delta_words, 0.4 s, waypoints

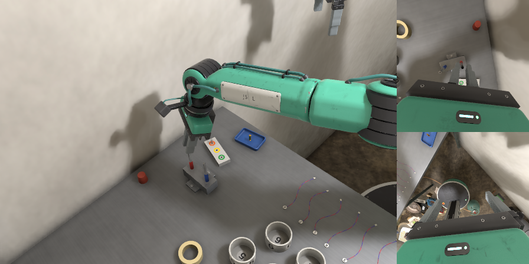R 269 519 839, 0 100 0, -7 0 100, 110. L -103 694 592, -28 96 -8, -30 -1 95, 15. Camera 818, -8 73 67, 99 11 0

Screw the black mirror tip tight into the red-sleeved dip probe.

R right 0 L down 1 away 1 ccw 18 close 15
